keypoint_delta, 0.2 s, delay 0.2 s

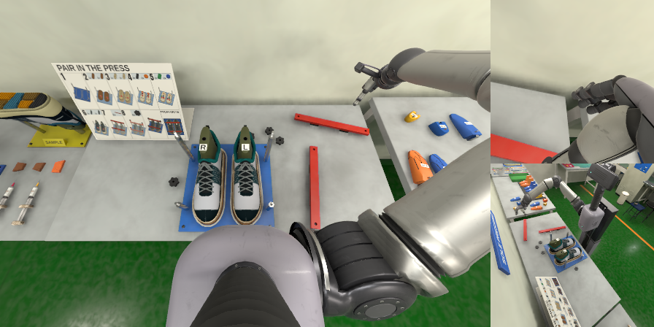R 415 436 464, -10 99 5, 61 2 79, 81, tips 12 -11 103, 18 89 104, 3 89 105, -10 90 102. Base. Head 0 66. Camera 1442, 0 91 41, 100 0 0

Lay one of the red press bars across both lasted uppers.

R471595521556503475488499500t500500500i500500500m500500500r500499500 B500500500 E500500
